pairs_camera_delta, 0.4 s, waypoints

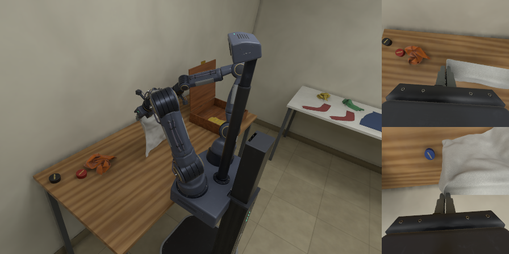R -159 -148 1456, -55 46 70, -58 40 -71, 3. L -294 -50 1298, -54 46 70, 58 -40 71, 2. Base. Camera 1006, 11 -83 -55

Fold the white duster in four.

R: position x=+3 y=-1 z=+3 rotation rx=+0.0 ry=+0.2 rz=+0.0 grip=-3 | L: position x=+2 y=-1 z=+2 rotation rx=-0.1 ry=-0.6 rz=-0.7 grip=-2 | base forward=-36 left=-95 turn_left=-0.2
